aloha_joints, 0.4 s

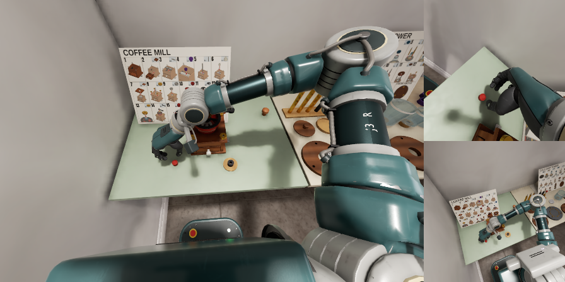R joints 102 24 -110 117 98 -35 -7, 362 121 75, -1 0 -100, -9 100 0, 31, tips 15 24 124, 24 69 125, 7 70 126, -10 40 66, -21 39 59. Torso joints 570. Base. Camera 123 -7 518, 54 -4 -84, -7 -100 0
[1.775, 0.413, -1.913, 2.050, 1.704, -0.618, -0.114, 0.32, 0.015, 0.024, 0.124, 0.024, 0.069, 0.125, 0.007, 0.070, 0.126, -0.010, 0.040, 0.066, -0.021, 0.039, 0.059, 0.570, 0.000, 0.000, 0.000]

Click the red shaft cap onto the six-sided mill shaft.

[1.775, 0.382, -2.012, 2.079, 1.462, -0.519, 0.163, 0.32, 0.015, 0.024, 0.124, 0.024, 0.069, 0.125, 0.007, 0.070, 0.126, -0.010, 0.040, 0.066, -0.021, 0.040, 0.059, 0.569, 0.000, 0.000, 0.000]
